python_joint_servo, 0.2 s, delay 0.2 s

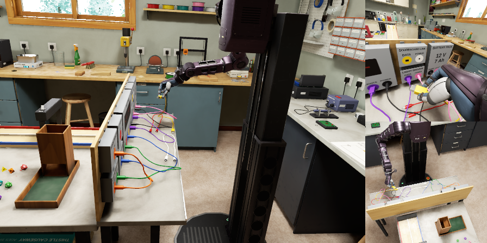R joints -34 32 8 114 14 -36 71, 345 -308 199, 37 40 -84, 72 -69 -1, 6, tips 12 26 106, 14 51 106, 6 38 55, -8 36 49, -18 35 44. Torso joints 909. Base. Camera 347 1062 611, -8 -92 -38, -100 7 6
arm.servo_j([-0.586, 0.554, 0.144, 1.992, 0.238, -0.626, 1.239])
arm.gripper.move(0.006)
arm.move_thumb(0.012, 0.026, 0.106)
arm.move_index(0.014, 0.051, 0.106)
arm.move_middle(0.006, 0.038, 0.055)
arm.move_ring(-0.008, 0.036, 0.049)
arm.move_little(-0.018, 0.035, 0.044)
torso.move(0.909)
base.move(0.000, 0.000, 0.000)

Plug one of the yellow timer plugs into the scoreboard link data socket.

arm.servo_j([-0.410, 0.246, 0.182, 2.018, -0.088, -0.914, 1.324])
arm.gripper.move(0.000)
arm.move_thumb(0.013, 0.037, 0.103)
arm.move_index(0.015, 0.040, 0.103)
arm.move_middle(0.005, 0.038, 0.055)
arm.move_ring(-0.008, 0.035, 0.048)
arm.move_little(-0.018, 0.034, 0.043)
